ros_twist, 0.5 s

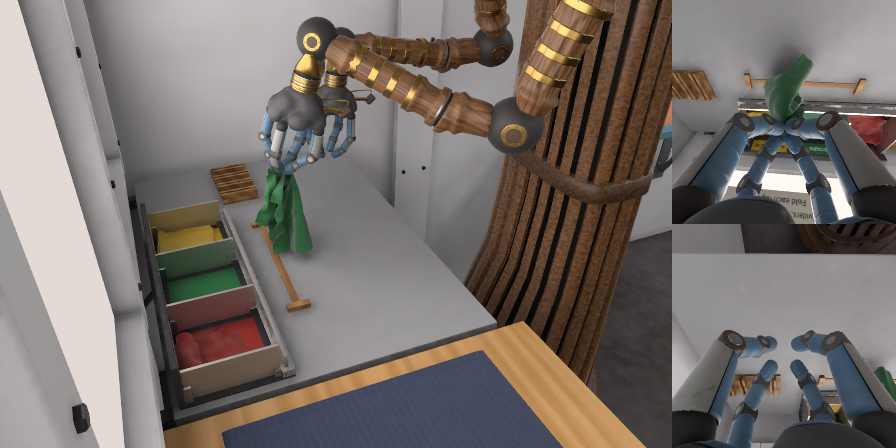R 402 -358 117, 17 1 -98, 69 71 13, 35, tips 0 -27 179, 27 0 178, 0 27 178, -27 0 178. L 592 -99 226, 30 -8 -95, -67 69 -27, 9, tips 0 15 175, 13 1 174, 0 -13 174, -12 1 173. Base. Camera 867 998 794, -29 -79 -54, -94 35 -2

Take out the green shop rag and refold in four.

right_twist: {linear: {x: 0.000, y: 0.000, z: 0.000}, angular: {x: 0.00, y: 0.00, z: 0.00}}
right_gripper: {position: 0.035}
right_thumb: {thumb_x: 0.000, thumb_y: 0.000, thumb_z: 0.000}
right_index: {index_x: 0.000, index_y: 0.000, index_z: 0.000}
right_middle: {middle_x: 0.000, middle_y: 0.000, middle_z: 0.000}
right_ring: {ring_x: 0.000, ring_y: 0.000, ring_z: 0.000}
left_twist: {linear: {x: -0.186, y: -0.007, z: -0.152}, angular: {x: 0.06, y: 0.17, z: 0.00}}
left_gripper: {position: 0.000}
left_thumb: {thumb_x: 0.000, thumb_y: 0.000, thumb_z: 0.000}
left_index: {index_x: 0.000, index_y: 0.000, index_z: 0.000}
left_middle: {middle_x: 0.000, middle_y: 0.000, middle_z: 0.000}
left_ring: {ring_x: 0.002, ring_y: 0.000, ring_z: 0.000}
cmd_vel: {linear: {x: 0.000, y: 0.000}, angular: {z: 0.000}}
